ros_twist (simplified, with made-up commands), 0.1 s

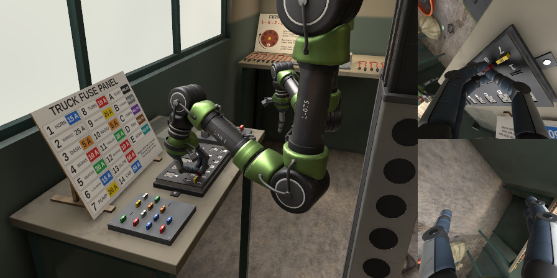R 300 -581 2, 34 -52 -78, 55 -57 61, 126, tips 0 -75 146, 12 74 147, -12 74 147. L 384 72 52, -22 -43 -87, 68 58 -46, 0, tips 0 5 143, 12 -7 147, -12 0 143. Base. Camera 12 938 572, 33 -85 -41, -93 -36 0

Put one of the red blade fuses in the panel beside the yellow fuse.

right_twist: {linear: {x: -0.003, y: -0.003, z: -0.001}, angular: {x: 0.00, y: 0.00, z: 0.00}}
right_gripper: {position: 0.126}
right_thumb: {thumb_x: 0.000, thumb_y: 0.000, thumb_z: 0.000}
right_index: {index_x: 0.000, index_y: 0.000, index_z: 0.000}
right_middle: {middle_x: 0.000, middle_y: 0.000, middle_z: 0.000}
left_twist: {linear: {x: 0.006, y: 0.000, z: -0.019}, angular: {x: -0.01, y: -0.40, z: -0.03}}
left_gripper: {position: 0.000}
left_thumb: {thumb_x: 0.000, thumb_y: 0.000, thumb_z: 0.000}
left_index: {index_x: 0.000, index_y: 0.000, index_z: 0.000}
left_middle: {middle_x: 0.000, middle_y: 0.000, middle_z: 0.000}
cmd_vel: {linear: {x: 0.000, y: 0.000}, angular: {z: 0.00}}
